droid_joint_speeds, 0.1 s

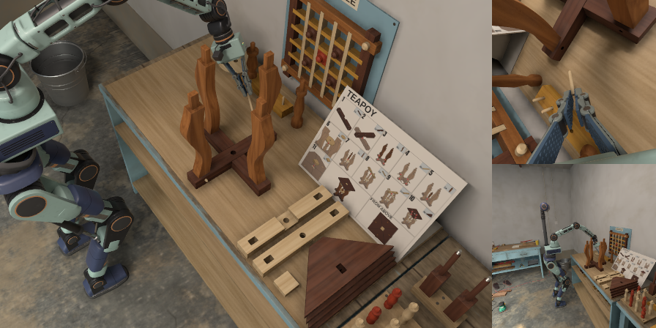R joints 12 62 9 70 -50 50 -26, 671 -216 101, 10 -49 -87, -76 53 -39, 6. Torso joints 350. Base. Camera -38 -1112 1247, 37 46 -81, 79 -61 1

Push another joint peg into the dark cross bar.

[-0.40, 0.38, -0.33, -0.02, -0.54, 0.37, -0.46, 1.00, 0.000, 0.000, 0.000, 0.00]
